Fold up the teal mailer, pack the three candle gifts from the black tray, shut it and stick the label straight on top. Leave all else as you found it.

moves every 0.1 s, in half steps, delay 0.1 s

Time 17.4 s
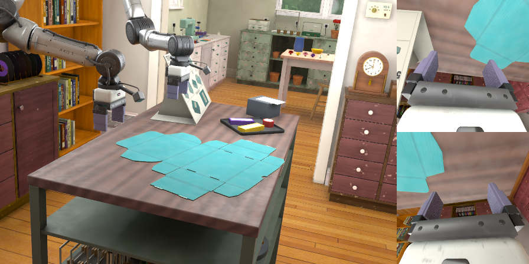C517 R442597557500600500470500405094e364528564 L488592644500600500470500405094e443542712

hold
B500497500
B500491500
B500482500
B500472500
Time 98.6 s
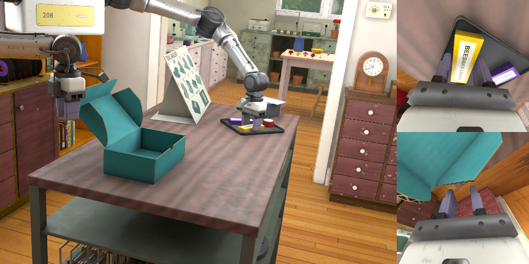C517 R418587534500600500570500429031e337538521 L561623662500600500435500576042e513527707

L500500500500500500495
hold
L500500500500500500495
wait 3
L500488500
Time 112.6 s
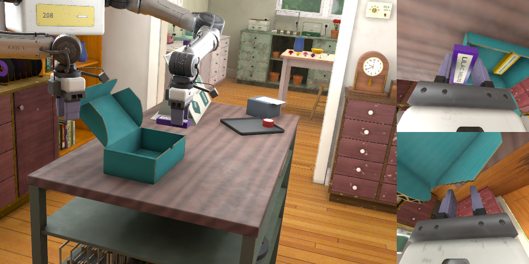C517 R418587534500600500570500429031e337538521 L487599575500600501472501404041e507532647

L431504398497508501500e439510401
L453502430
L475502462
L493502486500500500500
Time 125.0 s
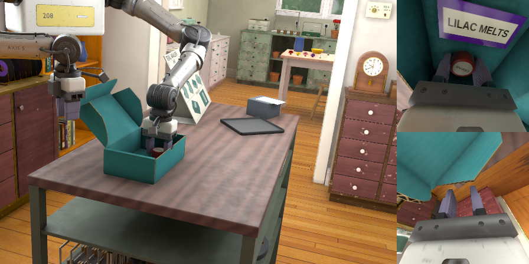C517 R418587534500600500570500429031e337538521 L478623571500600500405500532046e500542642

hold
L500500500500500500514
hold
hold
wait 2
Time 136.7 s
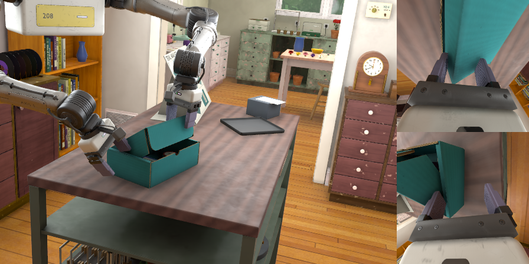C517 R454611521551582526467547418082e354560535 L492594564492600505417491555058e505525640

hold
hold
R497502501 L502506501503500502500
R496486499492502504460 L504510501507500507500
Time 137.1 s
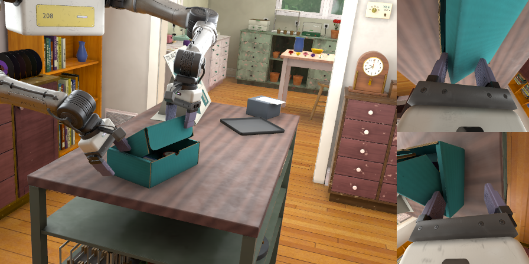C517 R454611521551582525466546418080e354559535 L493594564491599506417489555058e504526639

R492476497489502512460 L505518496510498514500
R491472496489504519460 L509524494513500521500
R489474498489504524460 L509528494516500523497
R488476499490504525461 L508530496516500523509
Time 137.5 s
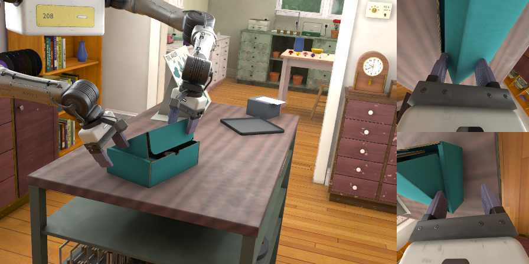C517 R452605520539590517459534415056e354555532 L495599563476596516420471552058e500530634

R488476499490504525500 L506532494516500523500
R487476501490504525500 L506530494512500518517
R487476501489504527500 L510518492494500491500
R490476501490504525500 L517508490476498464500e537476535
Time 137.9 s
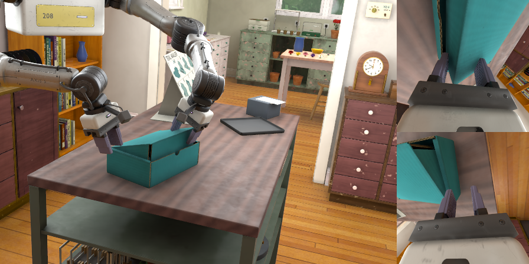C517 R449600520522597509451519415031e358549529 L496604561473595518421468552068e494535628

R492476502490504525500 L517506492471498457500
R489476502490504525500 L511516495476500464500
R487476501490504525500 L505522496482500473500
R487476501492504523500 L502524497486500481500
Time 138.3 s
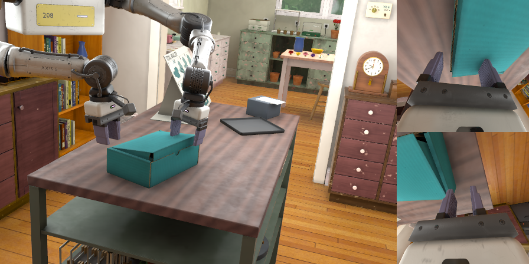C517 R447595521507600502447506416031e363544528 L499606560495600503416494554075e500531635

R493484500494504516500 L501520498492500490500
L500518500498500496500
L500512500
L500508500
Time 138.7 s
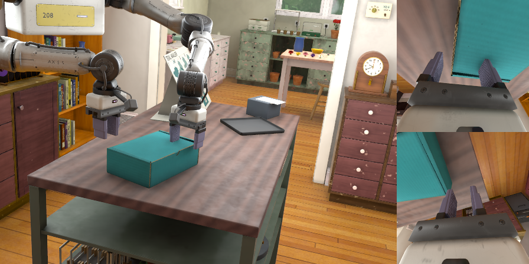C517 R446593520500600500445500416031e365542528 L499608560499600500416499554075e500532636

L500492500
L499470502498500499460
L501440506498500499460
L503422509500500500460e525454520
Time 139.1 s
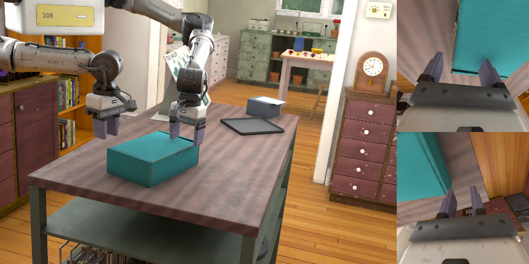C517 R446593520500600500445500416031e365542528 L499602560500600500416500554075e502529637

L503414509e525444520
L502422511500500500460
L502450508
hold
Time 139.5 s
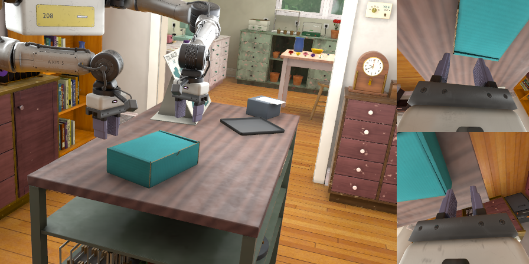C517 R446593521500600500445500416031e365542528 L499587563500600500416500555036e507519641

hold
hold
L500500500
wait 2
L501500498
